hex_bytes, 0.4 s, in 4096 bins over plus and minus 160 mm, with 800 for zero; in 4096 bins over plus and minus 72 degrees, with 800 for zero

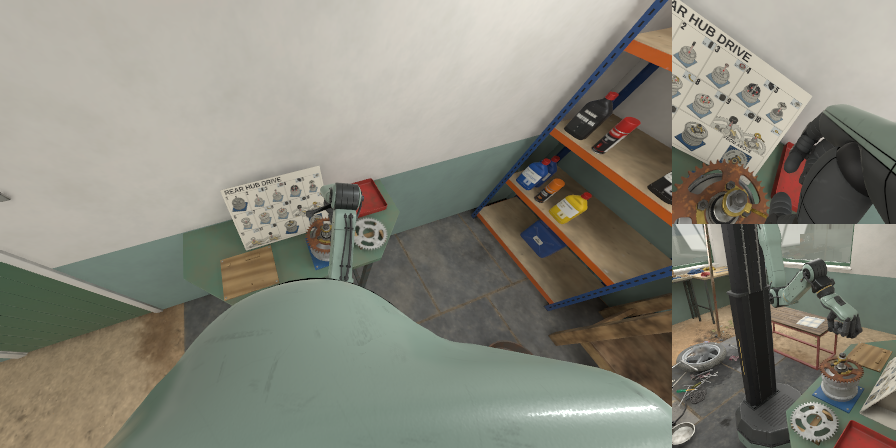R -21 703 496, 1 100 0, -23 0 97, 14, tips 22 33 129, 23 80 130, 8 52 89, -13 48 80. Base. Head -14 58. Camera 993, 0 84 53, 100 0 0

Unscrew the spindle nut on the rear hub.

89182587B801806810DFB800800800800800800800800800800800800800800800800800
